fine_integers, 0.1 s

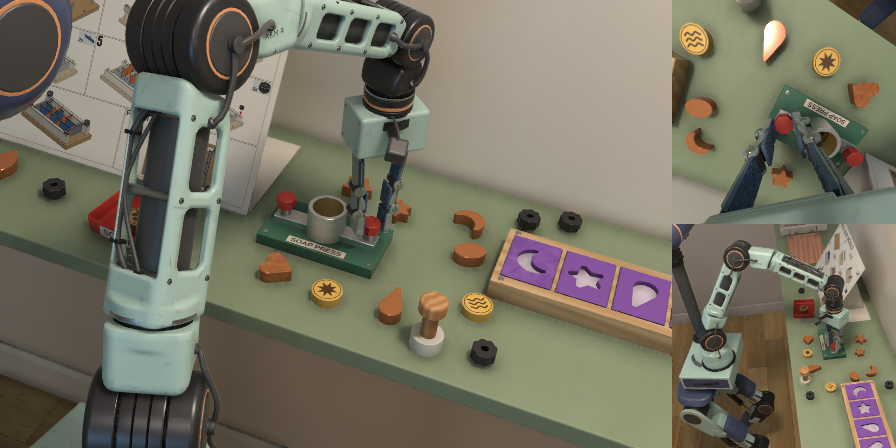R 523 24 994, 0 0 -100, -80 60 0, 27. Camera -412 -400 1794, 70 36 -62, 51 -85 9
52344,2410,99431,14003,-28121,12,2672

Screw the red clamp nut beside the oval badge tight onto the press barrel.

52295,2398,99331,6627,-30705,11,0
